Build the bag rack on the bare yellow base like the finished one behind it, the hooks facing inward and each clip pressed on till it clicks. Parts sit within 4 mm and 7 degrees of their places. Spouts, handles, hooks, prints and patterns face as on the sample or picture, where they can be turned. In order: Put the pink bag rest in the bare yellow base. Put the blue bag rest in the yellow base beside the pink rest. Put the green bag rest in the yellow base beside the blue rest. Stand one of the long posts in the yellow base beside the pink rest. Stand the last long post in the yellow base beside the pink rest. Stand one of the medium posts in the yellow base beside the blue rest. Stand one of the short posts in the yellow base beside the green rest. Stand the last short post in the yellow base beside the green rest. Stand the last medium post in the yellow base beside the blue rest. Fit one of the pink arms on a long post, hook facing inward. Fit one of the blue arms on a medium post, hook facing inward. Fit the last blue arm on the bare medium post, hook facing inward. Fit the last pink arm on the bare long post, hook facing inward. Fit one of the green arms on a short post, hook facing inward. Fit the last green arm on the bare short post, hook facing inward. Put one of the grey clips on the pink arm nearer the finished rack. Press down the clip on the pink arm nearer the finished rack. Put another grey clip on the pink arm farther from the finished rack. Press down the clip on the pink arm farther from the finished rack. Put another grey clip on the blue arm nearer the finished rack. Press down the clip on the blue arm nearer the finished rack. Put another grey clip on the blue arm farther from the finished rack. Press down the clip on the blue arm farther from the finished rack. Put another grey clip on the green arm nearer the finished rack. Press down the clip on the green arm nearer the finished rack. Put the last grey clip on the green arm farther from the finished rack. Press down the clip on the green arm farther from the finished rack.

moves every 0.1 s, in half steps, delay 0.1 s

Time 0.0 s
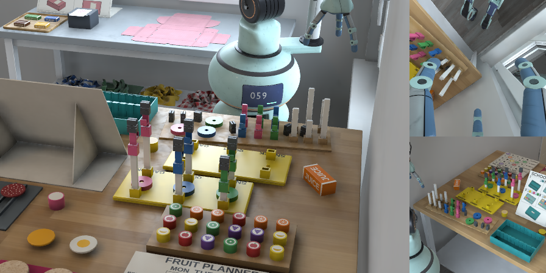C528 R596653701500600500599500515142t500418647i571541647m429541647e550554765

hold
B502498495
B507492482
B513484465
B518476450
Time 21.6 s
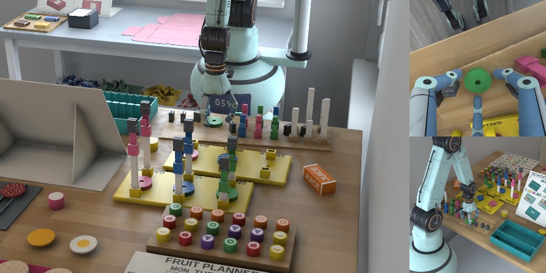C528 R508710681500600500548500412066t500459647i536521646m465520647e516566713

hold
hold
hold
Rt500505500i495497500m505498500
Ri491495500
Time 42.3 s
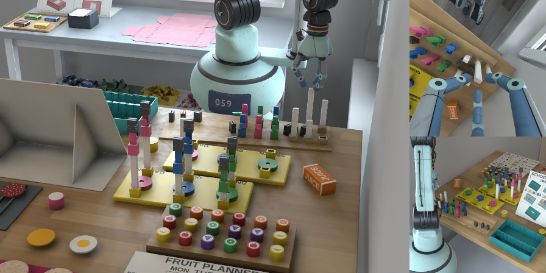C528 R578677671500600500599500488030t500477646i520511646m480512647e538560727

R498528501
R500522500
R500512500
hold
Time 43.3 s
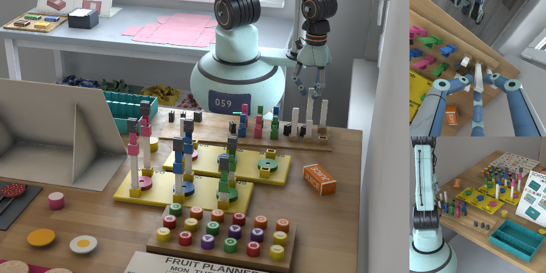C528 R578682671500600500599500488013t500486646i513507647m487508647e540561723

Rt500507496i490494494m511494494
Rt500512494i485491491m516491490
Rm514492492
Rt500509496i486493493
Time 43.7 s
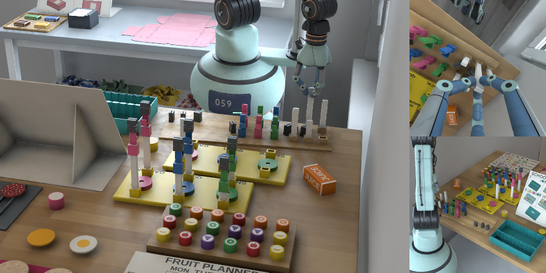C528 R578682671500600500599500488008t500488645i511505645m490506646e540561723

hold
Ri487494493
hold
R500492500
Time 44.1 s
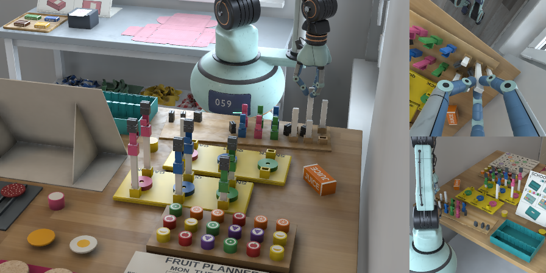C528 R578682671500600500599500488007t500489645i510505645m489506645e540561723

R500476500
R499458498
R496442499
R484432495
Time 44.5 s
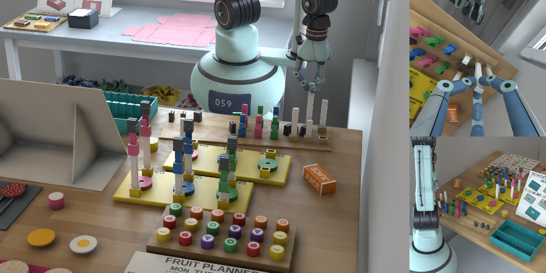C528 R578677671500600500599500488007t500489645i510505645m489506645e538560726

R461426486500502500500
R439434476
R422458470500504500500
R412478465
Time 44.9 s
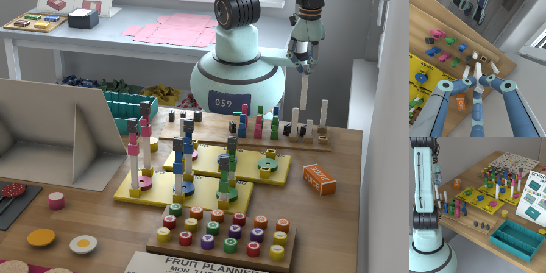C528 R570662668500600500599500487007t500489645i510505645m489506645e532557734

R405492465501504502500
R405500465501504502500
R407504464501504502500
R407504464501504502500
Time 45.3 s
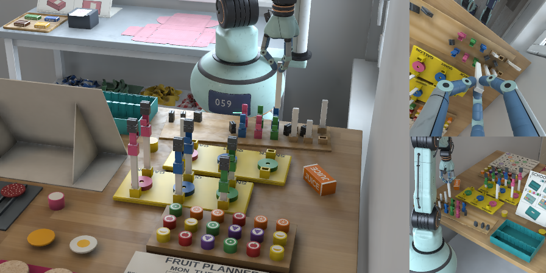C528 R550660661501600500599499484007t500489645i510505645m489506645e528556734

R405502463499504503500
R405502463499504503500
R407502464501504502500
R407502464501504502500
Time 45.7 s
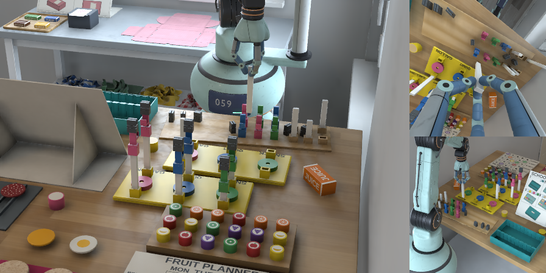C528 R527660652501600501598500480007t500489645i510505645m489506645e524558728

R405504463
R407506464498504501500i486495492m514494492
R407512464
R418526469501502502500
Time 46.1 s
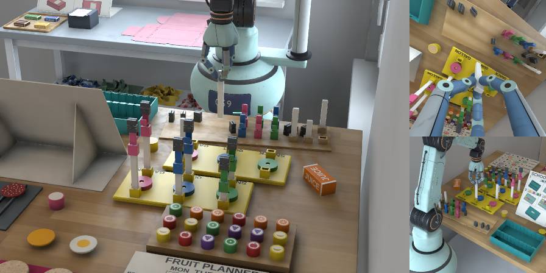C528 R509661645501600501598499478007t500489645i510505645m489506645e520561722

R432542475
R453548480
R478540491
R493526498
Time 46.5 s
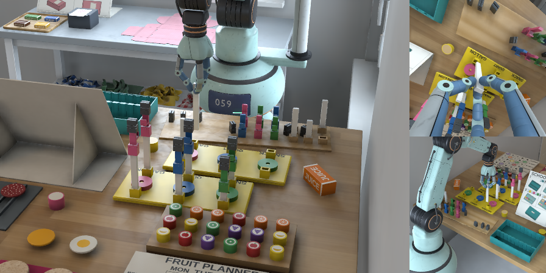C528 R493670639501600502597500477007t500489645i510506645m489506646e514567712

hold
hold
R500500500
hold
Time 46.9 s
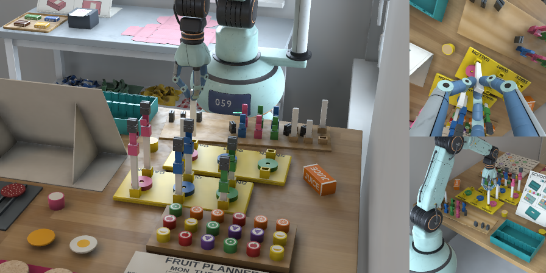C528 R493672639500600501597500477007t500489645i510506645m489506646e514567712

R500506500
R502516499498500501500
R500518500
R500516500
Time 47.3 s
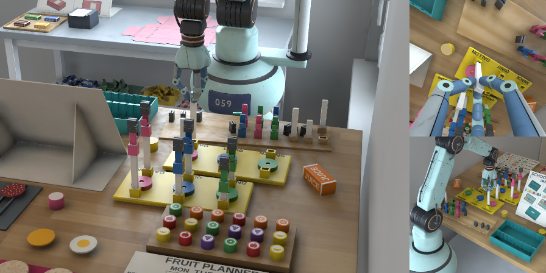C528 R493674639500600500597500477007t500489645i510506645m489506646e513567711

R500512500
R500508500
R500506500
hold
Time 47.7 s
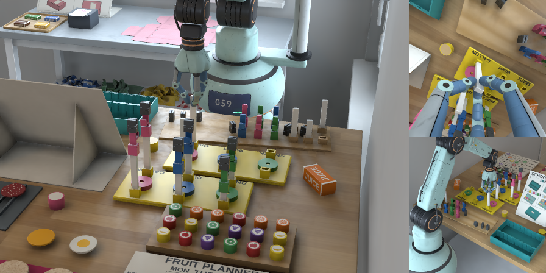C528 R493676639500600500597500477007t500489645i510506645m489506645e513568710

hold
hold
R500512500
R500520500
R500526500
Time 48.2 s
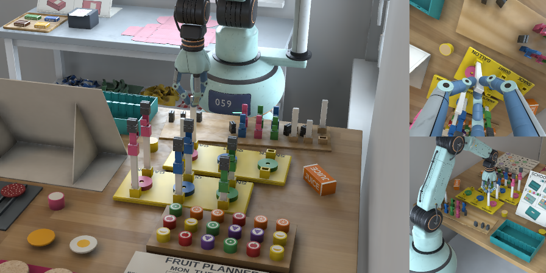C528 R493677639500600500597500477007t500489645i510505645m489506645e513568710

R500528500
R500526500
R500522500
R500516500
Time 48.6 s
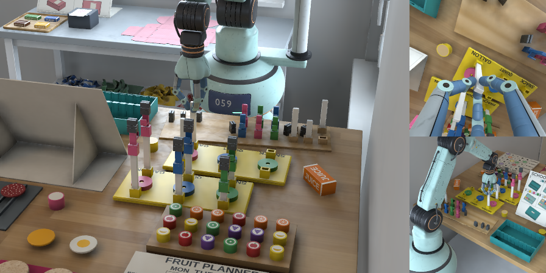C528 R493681639500600500597500477007t500489645i510505645m490506645e513569708

hold
hold
R500506500t500504498i493497497m507497497
R500502500t500499500i499500500m501500500
R500502500t500498500i502501500m498501500
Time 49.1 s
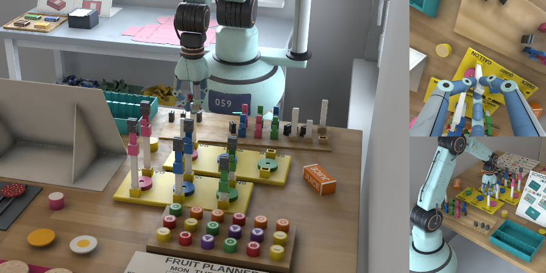C528 R493682639500600500597500477008t500489645i511506645m489506646e512570708

Rt500496500i503502500m497502500
Rt500491501i507505500m493504500
Rt500490501i509506500m492506500
Rt500493501i506504501m494504501
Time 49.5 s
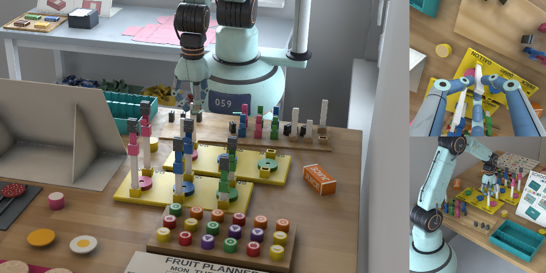C528 R493682639500600500597500477018t500483645i515508645m485508646e512570708

R500496500
R500484500t500499501
R500470500
R503456501
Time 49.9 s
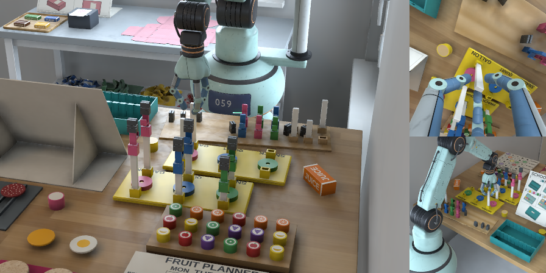C528 R493680639500600500597500477029t500478646i520511646m480511646e513569708

R512450504500498500500
R542460511
R573476515502498499500
R591490519500496500500
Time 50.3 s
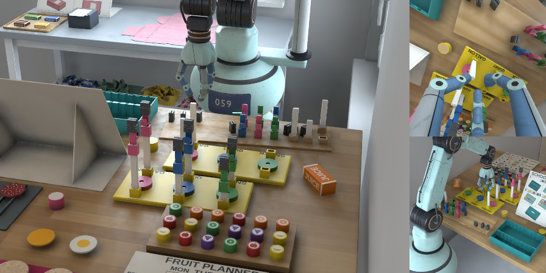C528 R499671640500600500598500478029t500477647i520511646m480512647e515565713

R596500520500494500500
R594508523
R596510522499496498500
R596510522499494498500
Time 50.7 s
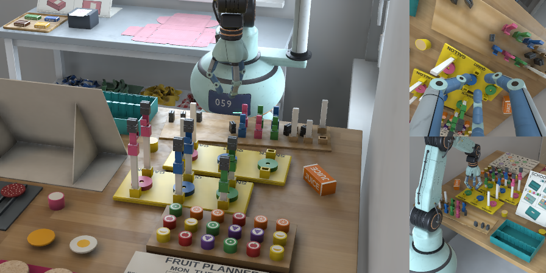C528 R520671645499600500598501481029t500477647i520511646m480512647e522562718

R596510522501494497500
R594512521501494497500
R596512520499494498500
R594512523500496500500
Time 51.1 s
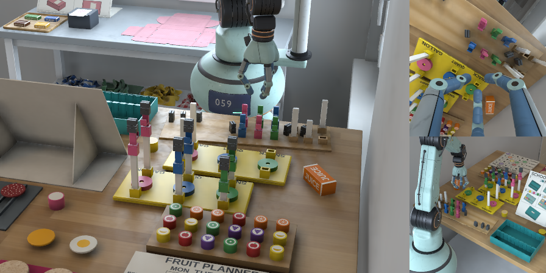C528 R541673650499600500599501486029t500477647i520511646m480512647e528561720

R594516523502496499500
R587524519501496497500
R573528515
R548530509
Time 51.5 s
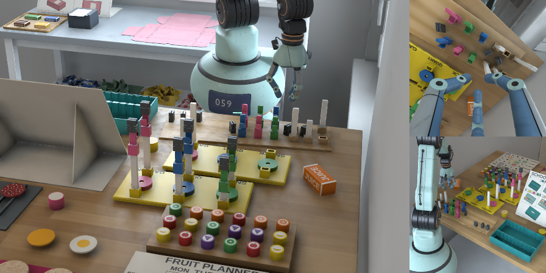C528 R561678654499600500599501489029t500477647i520511646m480512647e534562719

R525528504
R507518502
hold
hold
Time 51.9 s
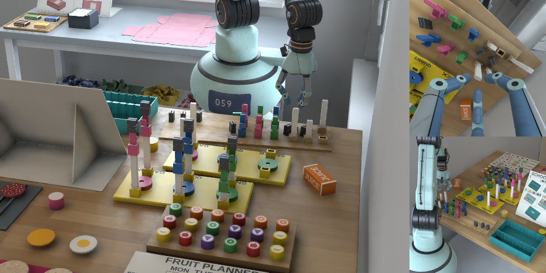C528 R566682655500600500599500489029t500477647i520511646m480512647e537564716

hold
R500512500
R500524500
R500530500
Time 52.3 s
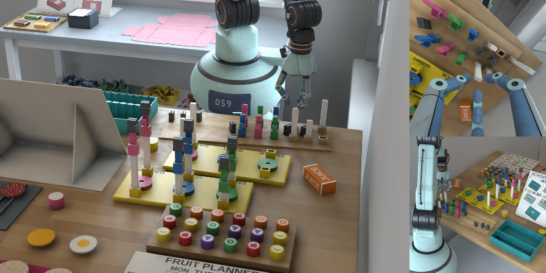C528 R565685655500600500599500489029t500477647i520511646m480512647e538565715

R500530500500502500500
R499526498
R500522500
R500514500
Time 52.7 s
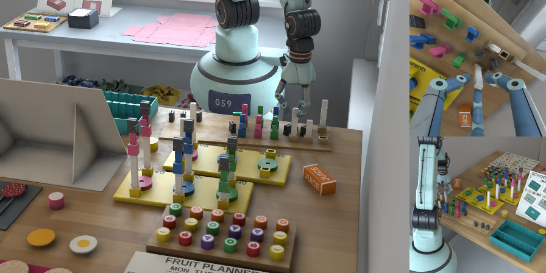C528 R565691655500600500599500488029t500477647i520511646m480512647e539567712

hold
hold
Rt500506500i496497500m505497500
Rt500512500i490494500m510494500
Rt500509500i492496500m508495500
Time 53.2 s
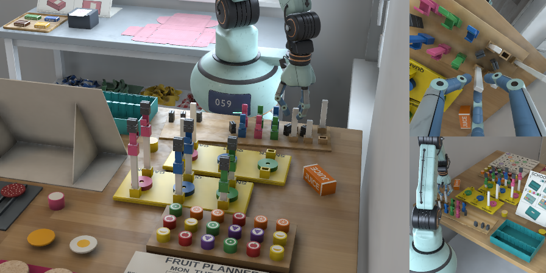C528 R565691655500600500599500488025t500480647i518510646m482511647e539567711

Rt500504498i495497498m506497498
Rt500502500i497498500m504498500
Rt500505498i495497498m505497497
Rt500509497i490495495m510494495
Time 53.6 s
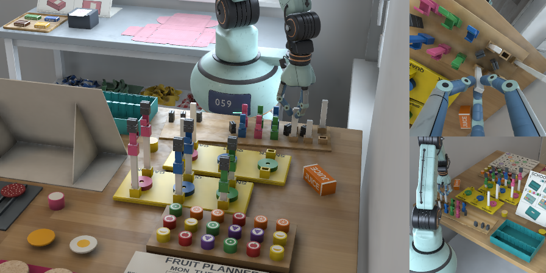C528 R565691655500600500599500488010t500488647i512506647m488506647e539567711

Rt500512494i485492491m515492491
hold
hold
R500486500
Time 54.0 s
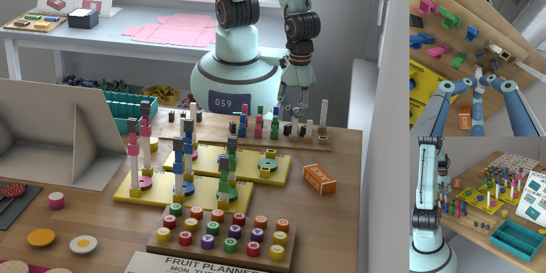C528 R565691655500600500599500488007t500490646i511506646m490506646e539567711

R500468500
R495452498
R485444494
R462444481500504500500
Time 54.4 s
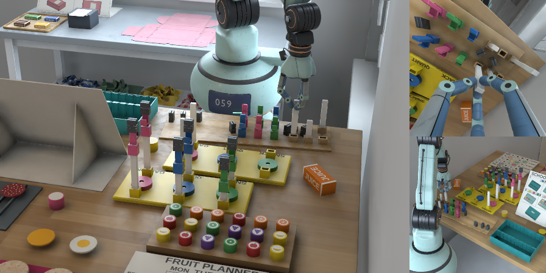C528 R565683655500600500599500488007t500490646i511506646m490506646e538565715

R439452470500506500500
R424470463503506501500
R416484457503506501500
R415496455500506500500
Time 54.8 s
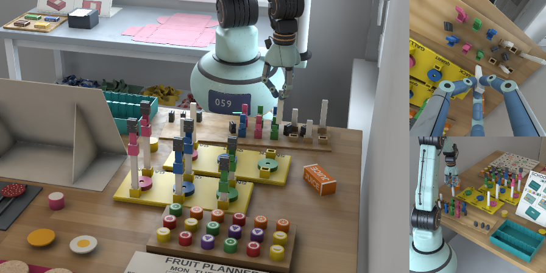C528 R551675648500600501599500484007t500490646i511506646m490506646e532563718

R413500456500506500500
R416504457501506502500
R416506459501506502500
R424514463500506500500
